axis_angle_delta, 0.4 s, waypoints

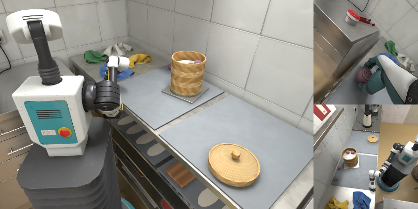R 583 -104 36, 6 6 -100, 67 74 9, 43, tips 15 16 125, 24 75 126, 7 74 126, -10 40 65, -21 39 59. Base. Camera -687 -331 759, 81 -5 -58, -6 -100 1

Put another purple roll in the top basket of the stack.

position: -0.2 -0.7 1.9; gripper: 2.6; thumb: 0.1 0.8 -0.1; index: -0.1 -0.4 -0.1; middle: -0.1 -0.3 -0.1; ring: 0.0 0.0 -0.4; little: 0.1 0.1 -0.4
base: 0.0 0.0 0.0
